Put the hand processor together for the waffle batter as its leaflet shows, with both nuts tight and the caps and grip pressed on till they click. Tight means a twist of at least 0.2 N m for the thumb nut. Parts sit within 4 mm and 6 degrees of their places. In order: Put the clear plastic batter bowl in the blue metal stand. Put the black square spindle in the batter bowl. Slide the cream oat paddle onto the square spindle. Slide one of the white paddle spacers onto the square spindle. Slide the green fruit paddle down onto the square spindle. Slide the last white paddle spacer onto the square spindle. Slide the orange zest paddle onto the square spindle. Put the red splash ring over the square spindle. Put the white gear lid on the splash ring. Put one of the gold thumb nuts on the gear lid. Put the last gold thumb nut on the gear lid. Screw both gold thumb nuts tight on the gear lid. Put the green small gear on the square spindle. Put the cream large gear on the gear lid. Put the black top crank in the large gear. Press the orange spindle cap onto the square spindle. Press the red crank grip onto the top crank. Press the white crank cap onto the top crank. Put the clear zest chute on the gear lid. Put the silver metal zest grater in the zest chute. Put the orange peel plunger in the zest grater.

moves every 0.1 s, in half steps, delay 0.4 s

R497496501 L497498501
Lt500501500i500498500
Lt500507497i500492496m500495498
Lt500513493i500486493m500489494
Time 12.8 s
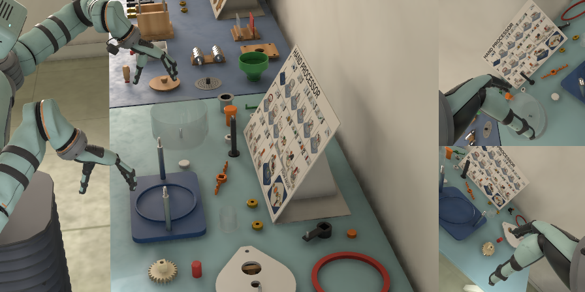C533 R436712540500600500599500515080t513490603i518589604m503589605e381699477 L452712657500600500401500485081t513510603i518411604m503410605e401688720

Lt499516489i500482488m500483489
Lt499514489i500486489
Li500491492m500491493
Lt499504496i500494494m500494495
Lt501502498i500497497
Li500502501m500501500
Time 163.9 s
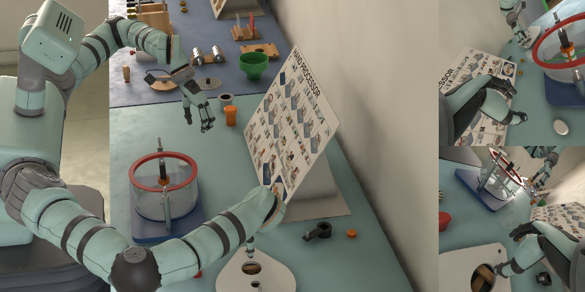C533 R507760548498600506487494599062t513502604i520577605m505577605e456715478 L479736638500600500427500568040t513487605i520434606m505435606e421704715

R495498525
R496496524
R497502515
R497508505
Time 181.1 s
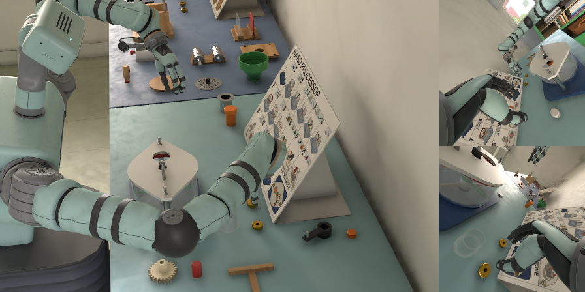C533 R512752577500600501486499599045t513511604i520568606m506568606e470712499 L463720658516597480441526577040t513487605i520434606m505434606e379680717

hold
hold
hold
R497522501 L498498499
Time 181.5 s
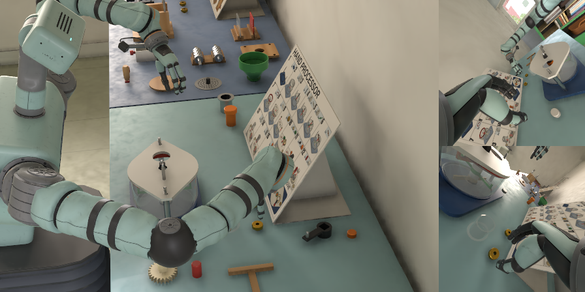C533 R514754574500600501486499599045t513511604i520568606m506568606e470714498 L464720658516597480441526577040t513487605i520434606m505434606e379681717

R498544503
R499548502
R497542501
R497532501499500497500
R497524501
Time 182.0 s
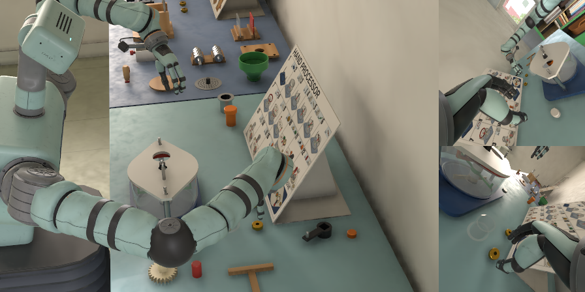C533 R514758574500600500486500599045t513511604i520568606m506568606e470716498 L464720658516597480441526577040t513487605i520434606m505434606e379681717

R497512498
hold
hold
hold
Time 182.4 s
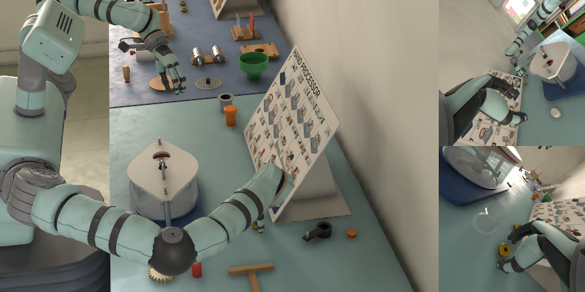C533 R514766574500600500486500599045t513511604i520568606m506568606e469720499 L464720658516597480441526577040t513487605i520434606m505434606e379681717

Rt500505500i500495500m500495500
hold
Rt500505500i500495500m500495500
Rt500504500i500494500m500494500
Rt500504500i500494500m500494500
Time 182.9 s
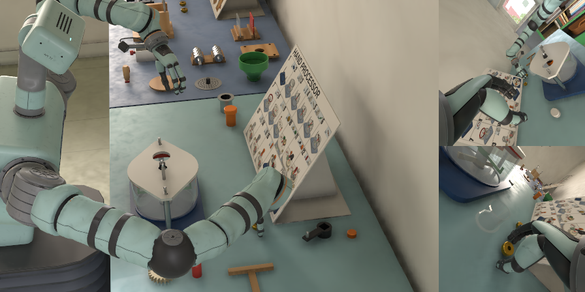C533 R514768574501600500486500599043t513511604i520567606m506567606e469721499 L464720658516597480441526577040t513487605i520434606m505434606e379681717

Rt500504500i500493500m500494500
Rt500504500i500493500m500494500
Rt500504500i500493499m500494499
Rt500499500i500497499m500494499
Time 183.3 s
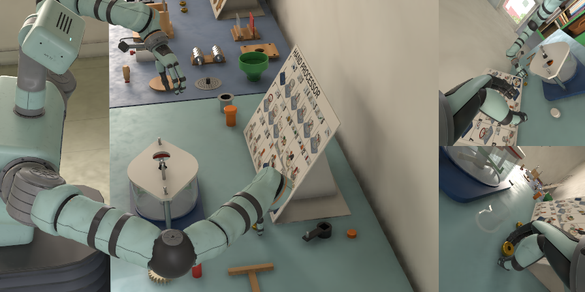C533 R514768574501600500486500599030t513517604i520559606m506559606e469721499 L464720658516597480441526577040t513487605i520434606m505434606e379681717

Rt500504499i500497499m500498499
Rt501510498i500496499m500498499
Rt501515496i499494498m500497498
Rt501514497m499495498
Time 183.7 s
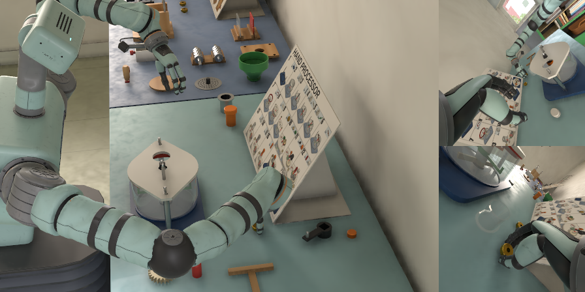C533 R514768574501600500486500599022t513518605i520553606m506554605e469721499 L464720658516597480441526577040t513487605i520434606m505434606e379681717

Ri499493498m499494498
Ri499492498
hold
hold
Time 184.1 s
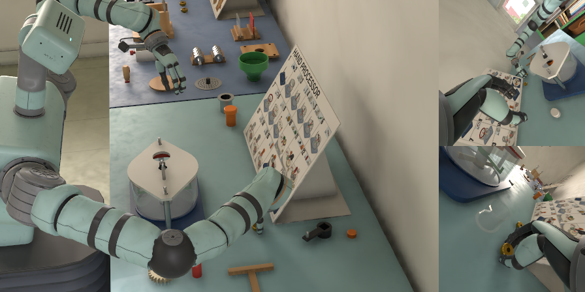C533 R514768574501600500486500599020t513520604i520553605m506554605e469721499 L464720658516597480441526577040t513487605i520434606m505434606e379681717

R498474499
R498450499e505470503
R496430499e504458501
R493416500
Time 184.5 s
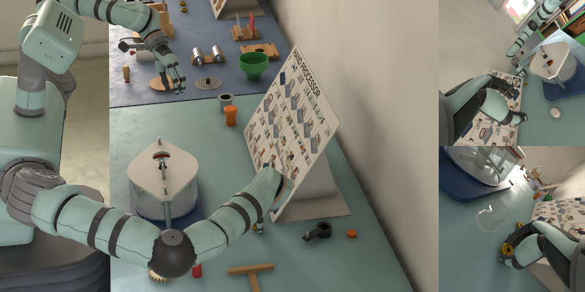C533 R514768574501600500486500599020t513520604i520553606m505554605e469721499 L464720658516597480441526577040t513487605i520434606m505434606e379681717

R484398499
R471382497
R447384496
R427392494
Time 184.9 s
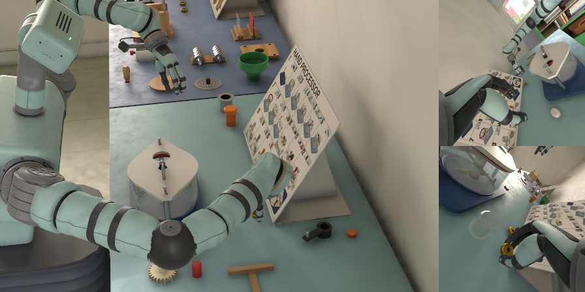C533 R513754574501600500486500599020t513520604i520553606m505554605e469713498 L464720658516597480441526577040t513487605i520434606m505434606e379680717

R406412492
R389434493501496503500e466458460
R379458493501488503500e465466462
R375482493501482503500
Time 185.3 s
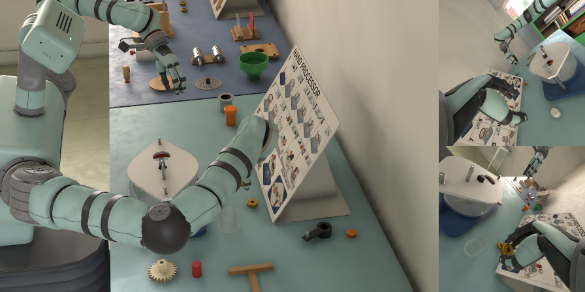C533 R503730574502600500486500599020t513520604i520553606m505553605e466700493 L464720658516597480441526577040t513487605i520434606m505434606e379680717

R385504492501476503500
R402522494501474503500
R435532497501478503500
R465534498499484502500
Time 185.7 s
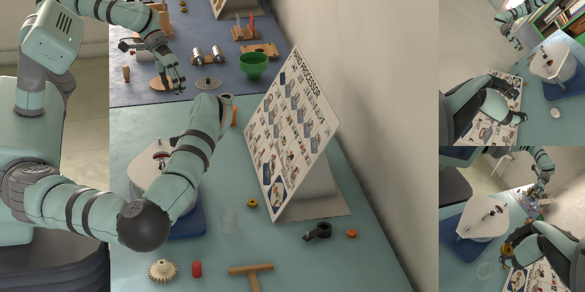C533 R477721572502600500479500598020t513520604i520553606m505553605e458692483 L464720658516597480441526577040t513487605i520434606m505434606e379681717

R484522499
hold
R497498498501498503500
hold
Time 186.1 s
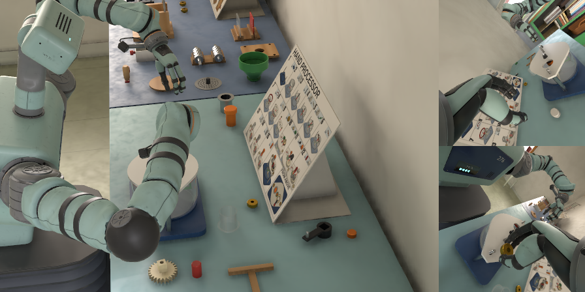C533 R462727571502600500464500593020t513520604i520553605m505553605e456695481 L464720658516597480441526577040t513487605i520434606m505434606e379681717

R498496499500500500500
R498498499
R496508502499500497500
R495518504498500496500
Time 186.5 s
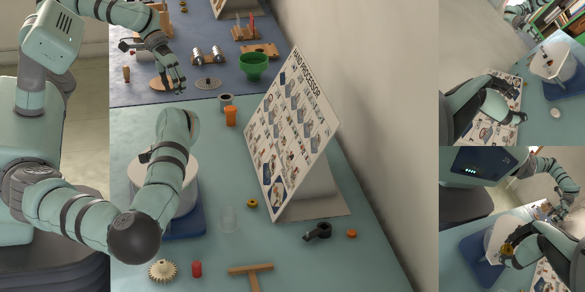C533 R462728571500600500463500593020t513520604i520553605m505553605e456696481 L464720658516597480441526577040t513487605i520434606m505434606e379681717

R496516502
R497510501498500499500
R497508498
R497508498
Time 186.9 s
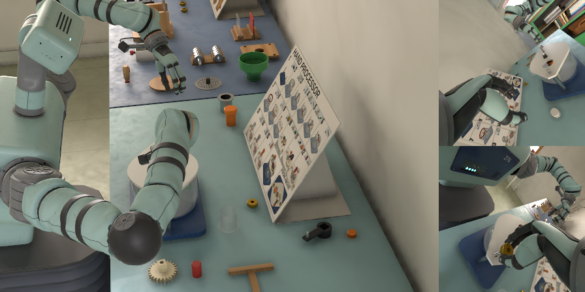C533 R461731572502600499463501593020t513520604i520553605m505553605e457696481 L464720658516597480441526577040t513487605i520434606m505434606e379681717

R498506499
R498504499
R498504499
hold
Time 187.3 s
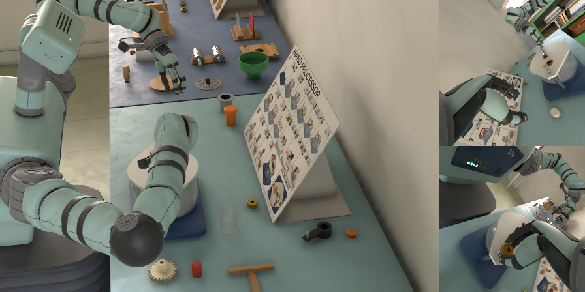C533 R461733572502600499463502593020t513520604i520553605m505553605e457698481 L464720658516597480441526577040t513487605i520434606m505434606e379681717

hold
hold
R498502499
R498506499
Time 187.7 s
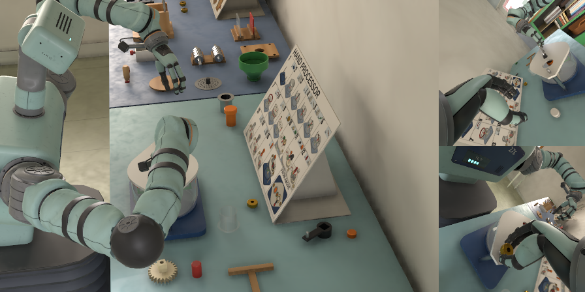C533 R461734572502600499463502593020t513520604i520553606m505554605e457698481 L464720658516597480441526577040t513487605i520434606m505434606e379681717

R498508499
R498508499
hold
hold
hold
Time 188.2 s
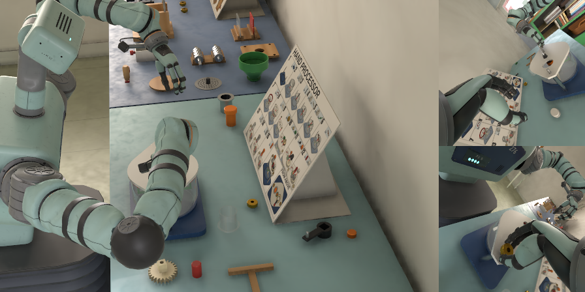C533 R461735572502600499463502593020t513520604i520553606m505554605e457699481 L464720658516597480441526577040t513487605i520434606m505434606e379681717

Rt500506499i499496499m500497499
Rt500499500i500499500m500499500
Ri500501500m500501500
Rt500499500i500502500m500502500
Rt500498500i500502500m500502500
Rt500497500i500503500m500503500
Rt500492500i500510500m500509500
R498498499t500495500
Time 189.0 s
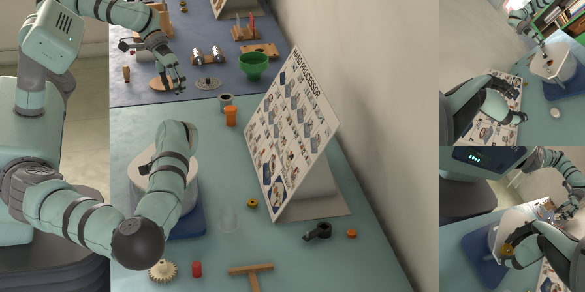C533 R461737572502600499463502593024t513519604i520555606m505555606e458699481 L464720658516597480441526577040t513487605i520434606m505434606e379681717

Rt500498500
hold
hold
hold
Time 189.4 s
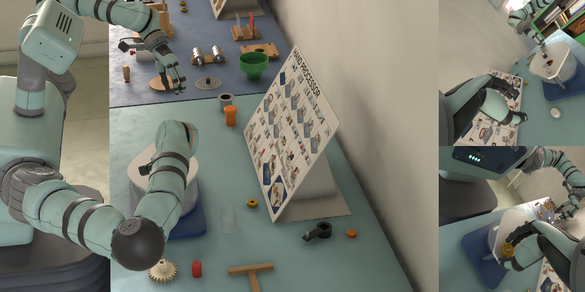C533 R461737572502600499463502593035t513514604i520561606m505561606e458699481 L464720658516597480441526577040t513487605i520434606m505434606e379681717

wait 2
R498492499
R498480499
R497466498
R497454498
R497450501
R498458499
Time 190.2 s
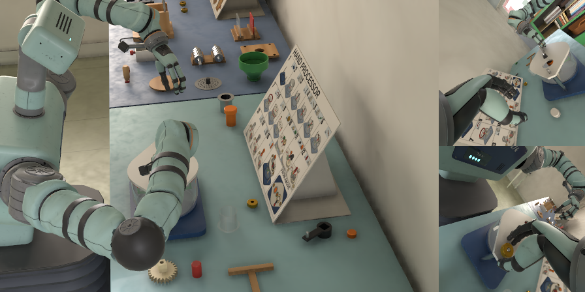C533 R461736572502600499463502593039t513513604i520565606m505565606e457699481 L464720658516597480441526577040t513487605i520434606m505434606e379681717

R498472499
hold
R498496499
hold
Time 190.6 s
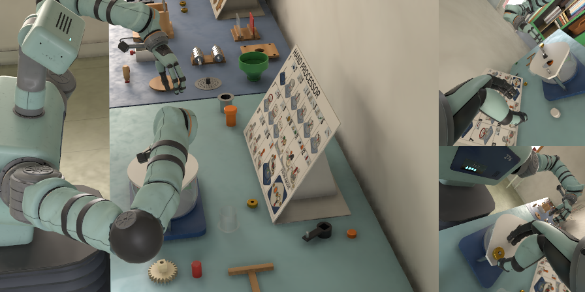C533 R461728572502600499463502593039t513513604i520565606m505565606e457695482 L464720658516597480441526577040t513487605i520434606m505434606e379681717

hold
R502488489503510502500 L511506481500502500500t499502500i500498500m500497500
R510480475508522503500 L528520459502506501500
R522482452512534503500 L548532436505516503500
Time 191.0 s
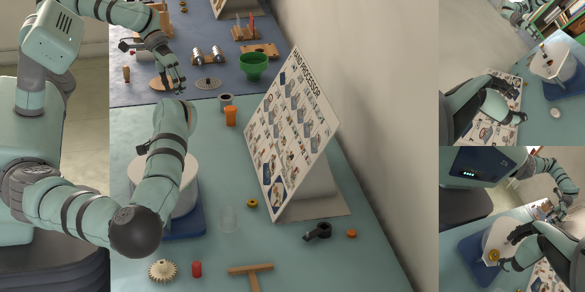C533 R461724572502600499463502593039t513513604i520565606m505565606e457693482 L464720658516597480441526577040t513487605i520434606m505434606e379681717

R533486433517546504500e411486432 L562540419507526504500e654590500
R541488414519554503500e383476431 L572546404509534504500
R544490402520558499500 L575550396515542503500
R540494409518554498500 L576552395515546503500
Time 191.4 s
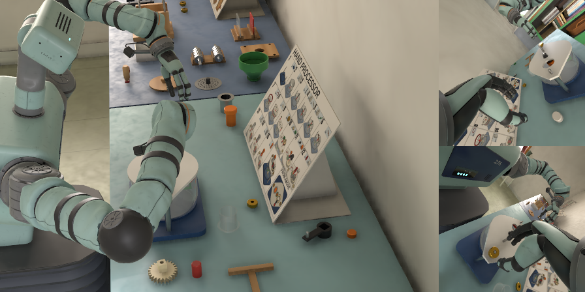C533 R464721567500600504478496597039t513513604i520565606m505565606e449692475 L470725650512597480446523581044t512489605i520433606m505432606e395691721

R533496426517548497500 L576554395516548501500
R522498450512536496500 L576554395517546500500
R513498470507524497500 L577552397516542498500
R505498486503512499500 L569550404511536498500
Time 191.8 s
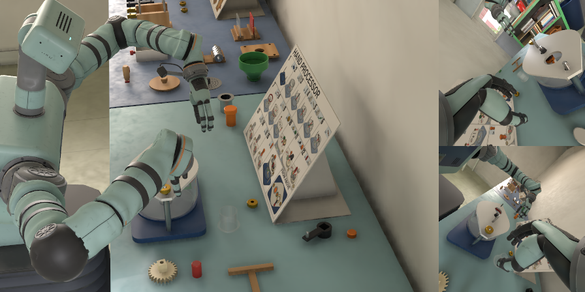C533 R473720550503599517515483597039t513513604i520565606m505565606e428688464 L485735631504599485468515594045t512489605i520432606m505432606e423704714

R498496496501504498500 L560544415509528497500
L545532436506516494500
R496496502 L531520458
L515508481
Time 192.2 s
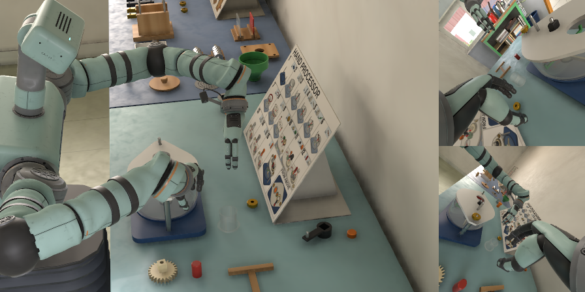C533 R478720540510597524538475589039t513513604i520565606m505565606e411681462 L504749606498600497505503600045t512489605i520432606m505432606e455714680

L503498495499500497500
L499496502
hold
hold
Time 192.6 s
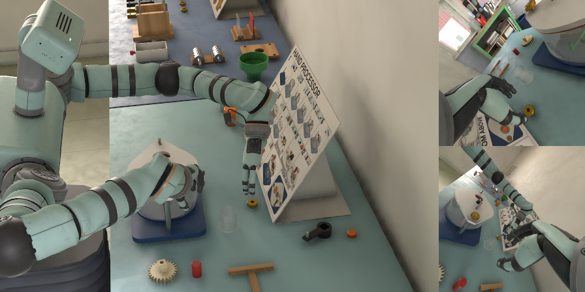C533 R478720540510597524538474589039t513513604i520565606m505565606e410681462 L511755596499600500512500599045t512489605i520432606m505432606e460716664

hold
R498496503 L498496503
R497496505 L498496506
hold
hold
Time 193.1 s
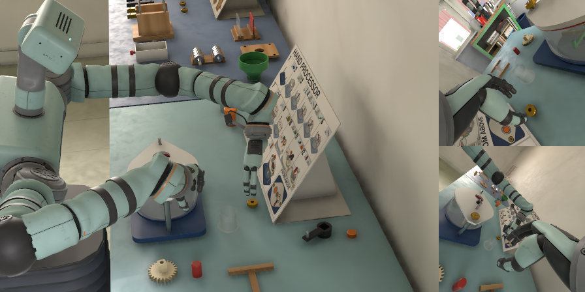C533 R478720540510597524538474589039t513513604i520565606m505565606e410681462 L512755595500600500512500599045t512489605i520432606m505432606e460716664

hold
L496520502
L498542503
L499546502
L499540502
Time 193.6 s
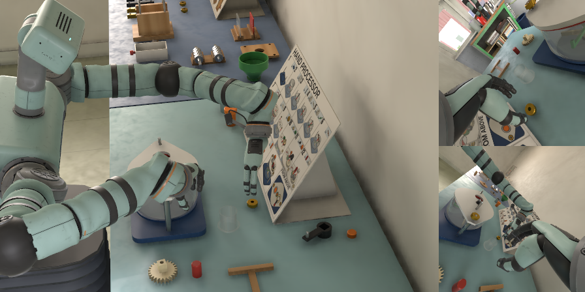C533 R478720540510597524538474589039t513513604i520565606m505565606e411681462 L512754596500600500512500599045t512489605i520432606m505432606e460716664

L498532503502498501500e500514493
R496496502 L496522502e502508494
L497510501e501506496
Le501502496
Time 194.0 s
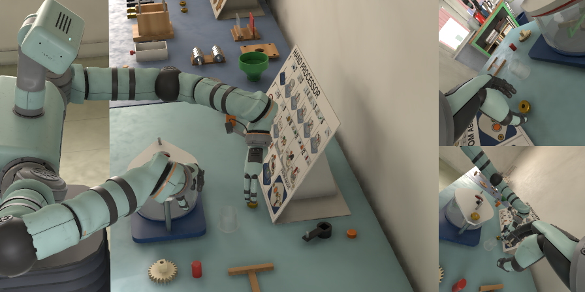C533 R478720540510597524538474589039t513513604i520565606m505565606e411681462 L512763596500600500512500599045t512489605i520432606m505432606e460722664

hold
hold
L496498502t500494500i500506500m500505500
hold
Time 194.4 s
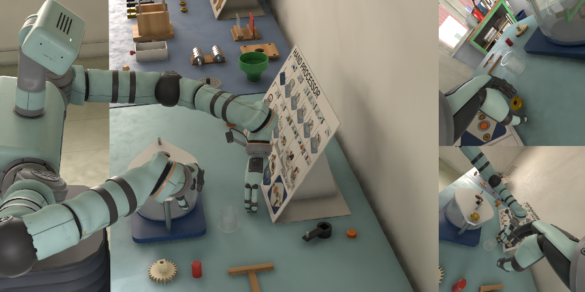C533 R478720540510597524538474589039t513513604i520565606m505565606e411681462 L512768596499600501512499599045t512489605i520432606m505432606e460723663

Li500506499m500506499
Lt500494499i500507499m500506499
Lt500494500i500506500m500505500
Lm500504500
Lt500496500i500505500m500504500
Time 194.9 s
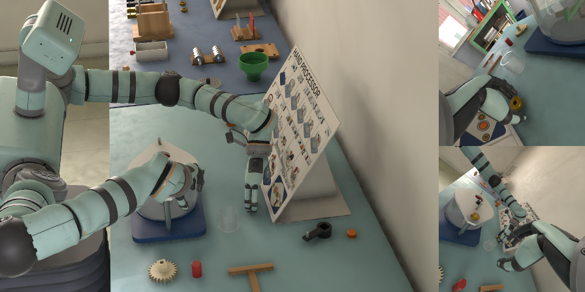C533 R478720540510597524538474589039t513513604i520565606m505565606e411681462 L512768596500600501512499599035t512485605i520437606m505436606e460723664

Lt500494500m500505500
Lt500499499i499501499
Lt500497499i499503499m500501500
Lt501492498i499505499m500502499
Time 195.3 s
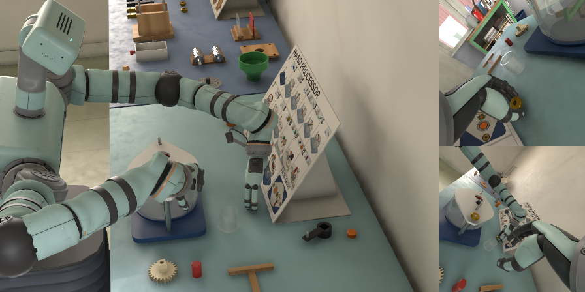C533 R478720540510597524538474589039t513513604i520565606m505565606e411681462 L512768596500600501512499599025t513479605i520443606m505441605e460723664

Lt501487497i499507499m500504498
Lt501485496i499507498m500505498
L497484501
L499460502i499507498
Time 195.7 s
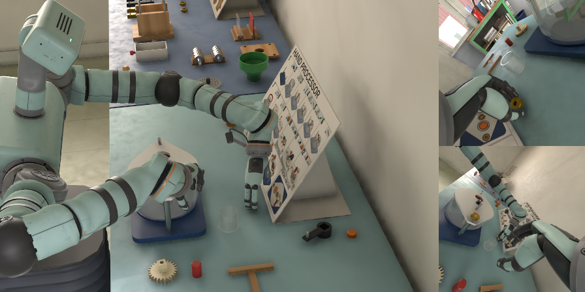C533 R478720540510597524538474589039t513513604i520565606m505565606e411681462 L512768596500600501512499599022t512479605i520444605m505444606e460723664

L496434502
L492414504
L482394509
L467378516
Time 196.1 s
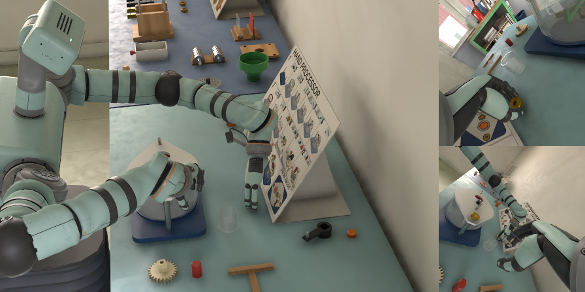C533 R478720540510597524538474589039t513513604i520565606m505565606e411681462 L512766596499600501512499599020t512477604i520445605m505444605e460721664

L448378527e486432546
L424390538e471438568
L403412548e463454579
L390434556499502502500e450464589
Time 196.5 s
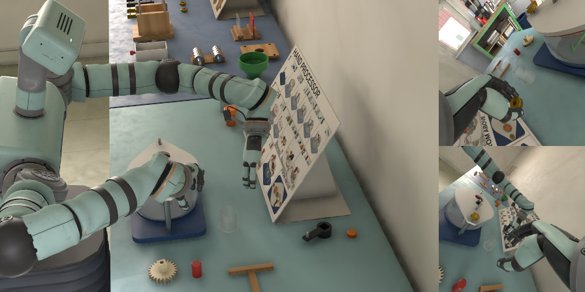C533 R478720540510597524538474589039t513513604i520565606m505565606e411681462 L510749597500600501512499599020t512477604i521445605m505444605e460713666

L381456562e441478591
L375476563e432484587
L379498561499502504500t503487497i499508498m500506498
L388514555
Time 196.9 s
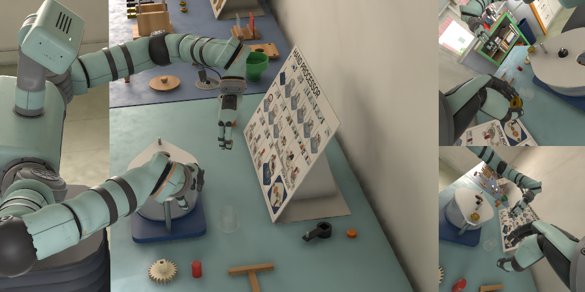C533 R478720540510597524538474589039t513513604i520565606m505565606e411681462 L492724606501600501511499599020t512477604i521445605m505444605e451698687

L413528543
L446536526502504504500
L472530513
hold
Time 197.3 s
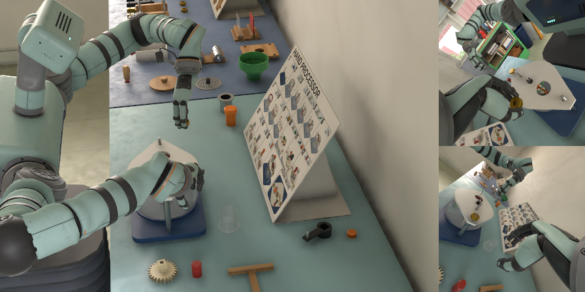C533 R478720540510597524538474589039t513513604i520565606m505565606e411681462 L465721619502600500512500599020t512477604i521445605m505444605e434696705

L497500501
hold
hold
hold
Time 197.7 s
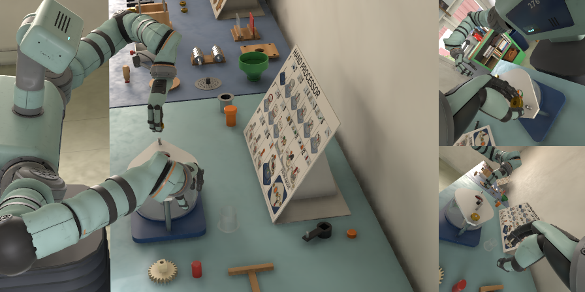C533 R478720541510597524538474589039t513513604i520565606m505565606e411681462 L455728624500600501514499599020t513477605i521445606m505444605e429698710

hold
L500498500
hold
L497498501
hold
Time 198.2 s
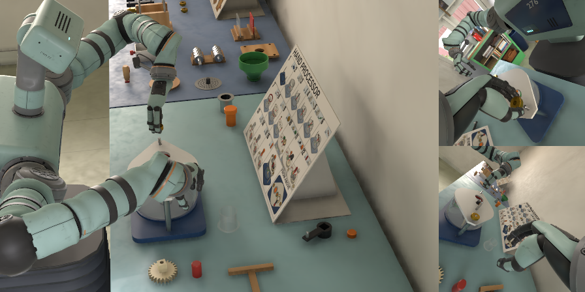C533 R478720540510597524538474589039t513513604i520565606m505565606e411681462 L455728624500600501514499599020t513477605i521445606m505444605e429698710

Lt500487497
L498500499
L498510499499500502500
L496518499
L497516501499500502500
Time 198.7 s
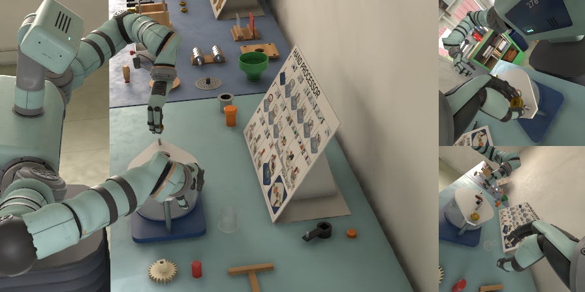C533 R478720540510597524538474589039t513513604i520565606m505565606e411681462 L455728624500600501514499599020t513477605i521445606m505444605e429698710

L497512501
L497508501
L497506501t503487496i498507498
L497506501
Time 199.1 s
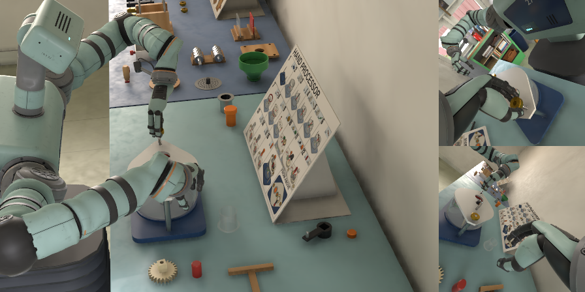C533 R478720540510597524538474589039t513513604i520565606m505565606e411681462 L455731624498600500514500599020t512478605i521446605m505444605e429700710

L497506501
hold
hold
hold
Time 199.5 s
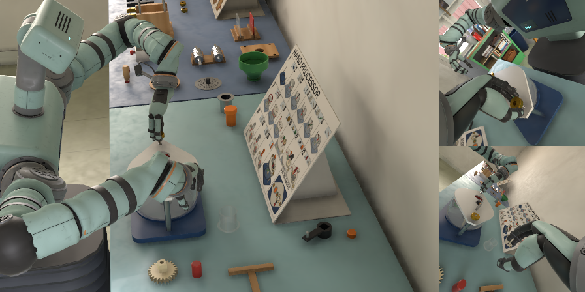C533 R478720540510597524538474589039t513513604i520565606m505565606e411681462 L455734624498600500514500599020t513478605i520445605m505445605e429701710

L498502499
L498506499
L497508501
L497508501499500502500
L498504499
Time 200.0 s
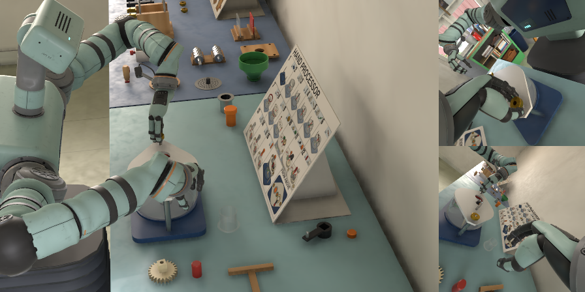C533 R478720540510597524538474589039t513513604i520565606m505565606e411681462 L455735623498600500514500599020t513478604i520445605m505445605e429702710

L498500499
Lt500486497
hold
Lt500490498i499505499m500503499
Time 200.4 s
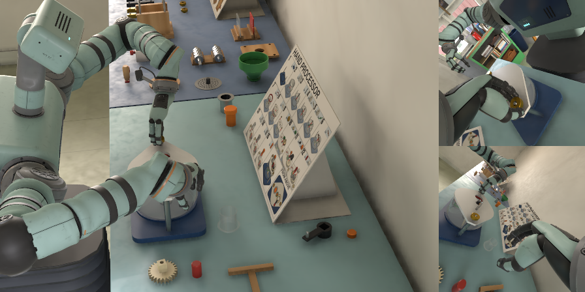C533 R478720541510597524538474589039t513513604i520565606m505565606e411681462 L455737623497600499514501599020t513478604i520446605m505445605e429703710

Lt500496499i500502499m500501499
Lt501500500i500499500m500499500
Lt500501500i500498500m500499500
Lt500501500i500498500m500498500
Lt500502499i500497500m500497500
Lt500505499i500493500m500494500
Lt500507500i500492500m500492501
Lt500505500
Lt500502500
